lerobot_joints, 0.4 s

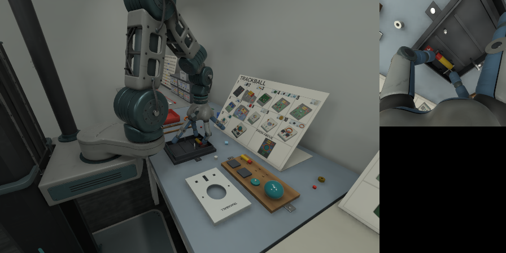R joints 41 -65 7 136 0 37 -68, 430 2 849, 0 1 -100, -3 100 1, 50, tips 0 -34 158, 121 0 141, 0 35 158, -122 0 140. Torso joints 552. Base. Camera 118 -572 1224, 37 81 -45, 90 -43 -2
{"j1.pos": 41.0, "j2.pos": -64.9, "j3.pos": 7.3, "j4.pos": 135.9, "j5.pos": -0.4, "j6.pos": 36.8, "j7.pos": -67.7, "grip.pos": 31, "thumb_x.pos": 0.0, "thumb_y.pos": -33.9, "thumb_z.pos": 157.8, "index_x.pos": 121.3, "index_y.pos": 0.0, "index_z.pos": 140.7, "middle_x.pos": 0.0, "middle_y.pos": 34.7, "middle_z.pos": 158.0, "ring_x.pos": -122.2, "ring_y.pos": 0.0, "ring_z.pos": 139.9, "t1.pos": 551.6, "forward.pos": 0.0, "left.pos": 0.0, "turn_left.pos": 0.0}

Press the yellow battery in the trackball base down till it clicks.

{"j1.pos": 41.0, "j2.pos": -64.9, "j3.pos": 7.3, "j4.pos": 135.9, "j5.pos": -0.4, "j6.pos": 36.8, "j7.pos": -67.7, "grip.pos": 14, "thumb_x.pos": 0.0, "thumb_y.pos": -21.8, "thumb_z.pos": 157.7, "index_x.pos": 124.6, "index_y.pos": 0.0, "index_z.pos": 137.6, "middle_x.pos": 0.0, "middle_y.pos": 22.2, "middle_z.pos": 157.5, "ring_x.pos": -123.9, "ring_y.pos": 0.0, "ring_z.pos": 137.3, "t1.pos": 551.6, "forward.pos": 0.0, "left.pos": 0.0, "turn_left.pos": 0.0}
